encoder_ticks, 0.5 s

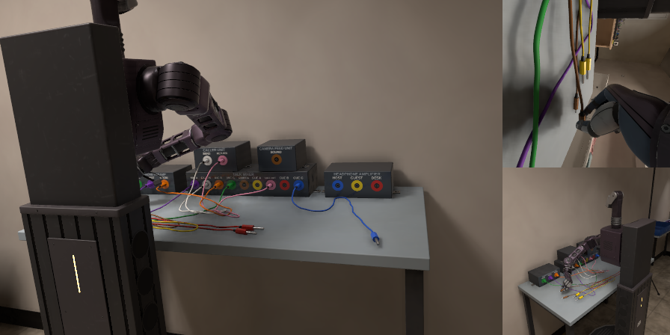R joints 69 -4 -109 83 -47 35 37, 273 269 41, 5 78 -63, -100 6 -1, 1, tips 13 30 104, 13 50 106, 6 37 55, -8 33 50, -18 33 45. Torso joints 645. Base. Camera -800 -664 363, 91 36 -19, 35 -93 -8
2831,1998,808,2990,1518,2445,2464,1,13,30,104,13,50,106,6,37,55,-8,33,50,-18,33,45,645,0,0,2048

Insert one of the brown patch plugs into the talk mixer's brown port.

2849,2025,816,3048,1480,2410,2531,0,14,40,101,14,42,103,5,38,53,-9,35,48,-18,35,43,647,0,0,2048
